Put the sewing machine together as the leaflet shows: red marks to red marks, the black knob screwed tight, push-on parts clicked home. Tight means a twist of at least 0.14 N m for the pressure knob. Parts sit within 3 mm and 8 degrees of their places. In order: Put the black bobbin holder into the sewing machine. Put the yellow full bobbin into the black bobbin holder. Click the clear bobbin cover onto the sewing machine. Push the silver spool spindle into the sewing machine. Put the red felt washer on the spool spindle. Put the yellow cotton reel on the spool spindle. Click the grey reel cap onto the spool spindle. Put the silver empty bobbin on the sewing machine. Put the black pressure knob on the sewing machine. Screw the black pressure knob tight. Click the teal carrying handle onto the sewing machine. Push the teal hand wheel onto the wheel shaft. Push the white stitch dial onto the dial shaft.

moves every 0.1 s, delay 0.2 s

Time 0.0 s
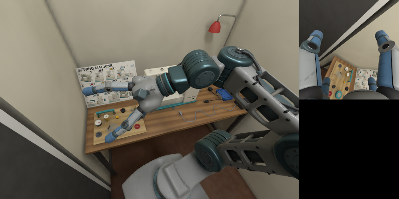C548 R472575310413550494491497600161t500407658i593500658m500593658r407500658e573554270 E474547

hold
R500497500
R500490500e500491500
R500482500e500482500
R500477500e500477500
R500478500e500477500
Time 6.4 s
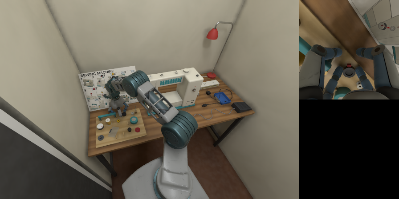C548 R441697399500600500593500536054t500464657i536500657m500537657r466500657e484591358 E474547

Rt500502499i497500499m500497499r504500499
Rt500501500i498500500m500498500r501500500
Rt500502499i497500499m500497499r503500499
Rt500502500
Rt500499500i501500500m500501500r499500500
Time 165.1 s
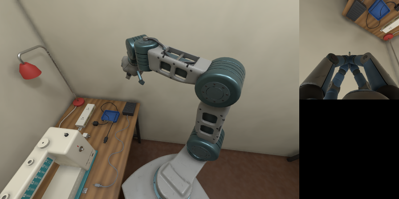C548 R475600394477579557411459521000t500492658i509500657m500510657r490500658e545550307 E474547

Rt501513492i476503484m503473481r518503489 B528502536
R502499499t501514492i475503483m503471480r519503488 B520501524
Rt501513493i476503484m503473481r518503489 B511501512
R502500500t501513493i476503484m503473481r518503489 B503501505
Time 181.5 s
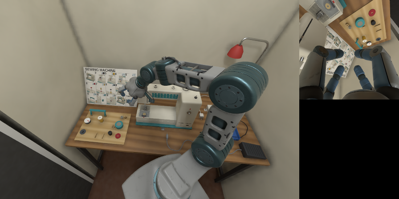C547 R469627372454583531412459477044t500468657i532500657m500531657r469500657e550549305 E474547

R468546471498480480500e451512524
R470550476496482480500
R474553479494484480500
R477556485493488482500
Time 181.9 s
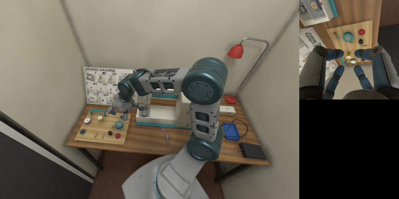C548 R456646358470594518416482449044t500468657i532500657m500531657r469500657e535551314 E474547

R481559489493492484500
R487559492494495488500
R491556495495498492500e459532516
R495544498497500496500
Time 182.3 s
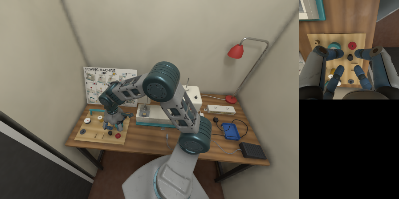C548 R448671351493600504422498437044t500468657i532500657m500531657r469500657e509561325 E474547

R498530499498500498500
R499515499
hold
R500500500
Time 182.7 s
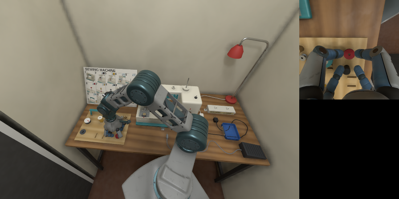C548 R446688350501600499423500436044t500468657i532500657m500531657r469500657e495573331 E474547

hold
R500502500
R500509500
R499517499
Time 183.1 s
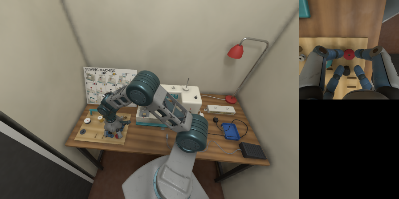C548 R445688350500600500423500436044t500468657i532500657m500531657r469500657e494573331 E474547

R499519500
R500516500
R500509500
hold
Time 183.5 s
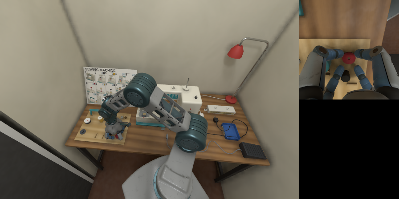C548 R445695350500600500423500436044t500468657i532500657m500531657r469500657e491576332 E474547

Rt500504500i495500500m500495500r504500500
hold
Rt500504500r504500500
Rt500504500i495500500m500495500r504500500
Rt500504500r504500500
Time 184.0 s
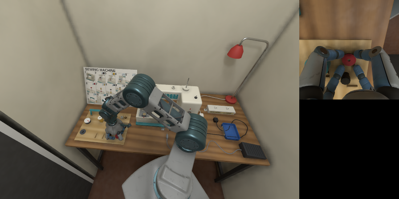C547 R445696350500600500423500436038t500471657i529500657m500528657r471500657e490578332 E474547

Rt500504500i495500500m500495500r504500500
Rt500504500i495500500m500495500r504500500
Rt500504500i495500500m500495500r504500500
Rt500499500i499500500m500501500r505500500
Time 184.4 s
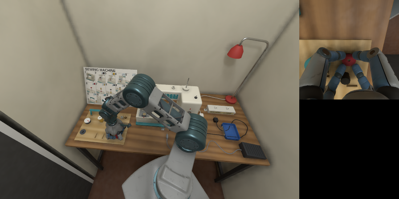C547 R445696350500600500423500436028t500476657i524500657m500523657r476500657e490578332 E474547

Rt500502499i496500498m500496498r503500499
Rt500505497i492500496m500492496r507500496
hold
Ri492500497m500493497
Rt500502500r503500499
hold
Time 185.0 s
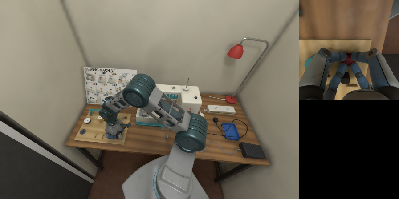C547 R445696350500600500423500436018t500480655i518500656m500518655r482500655e490577332 E474547

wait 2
R500495500i496500498
R500490500
R500485500
R501484500
R500490500
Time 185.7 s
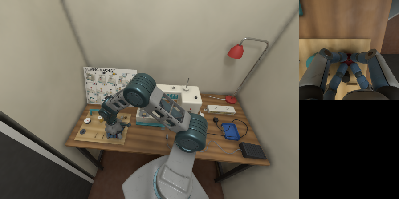C548 R445694350500600500423500436018t500481656i518500656m500518656r481500656e491576332 E474547

hold
R500500500
hold
R501497500
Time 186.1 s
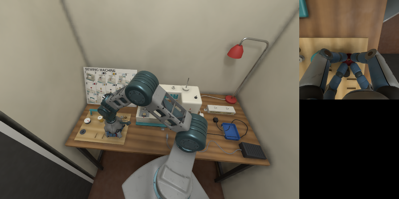C548 R445690350500600500423500436018t500481656i518500656m500518656r481500656e493574331 E474547

R504485502501501502500
R509471505503503506500
R518457509507507513500
R526449513510510519500
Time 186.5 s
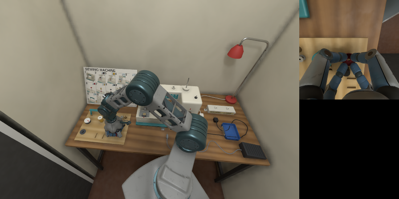C548 R446687350499600500423499437018t500481656i518500656m500518656r481500656e495572330 E474547

R531447515512511522500e575468466
R534448516512512523500
R537450517511514520500
R538451518509515516500
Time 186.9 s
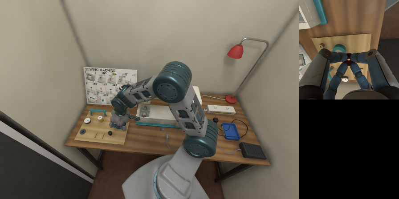C548 R457664357471594518416485447018t500481656i518500656m500517655r481500656e528556316 E474547

R539453519505515511500
R540454519502516507500
R541456520500517503500
R543457520498518501500
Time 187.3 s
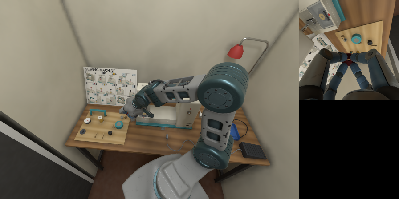C547 R471646364458584535412472462018t500481656i518500656m500517655r481500656e546550305 E474547

R544458520495518499500
R546459521494518498500
R547461521492518496500
R548463521490518495500
